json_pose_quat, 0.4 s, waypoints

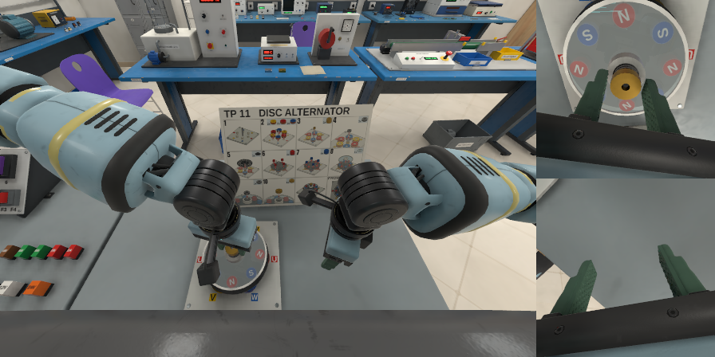R 334 -142 97, 0 0 -100, 92 -38 0, 70. L 334 80 103, 0 0 -100, 26 97 0, 39. Base. Head 0 50. Camera 187 0 516, 64 0 -77, 0 -100 0
{"right": {"position": [0.334, -0.142, 0.097], "rotation": [0.001, -0.831, -0.556, 0.001], "gripper": 0.070}, "left": {"position": [0.334, 0.080, 0.103], "rotation": [0.001, 0.131, 0.991, 0.000], "gripper": 0.039}, "base": [0.000, 0.000, 0.000], "head": [0.000, 0.871]}

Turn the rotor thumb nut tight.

{"right": {"position": [0.335, -0.142, 0.097], "rotation": [0.001, -0.831, -0.556, 0.000]}, "left": {"position": [0.334, 0.100, 0.153], "rotation": [0.001, 0.133, 0.991, 0.001]}}
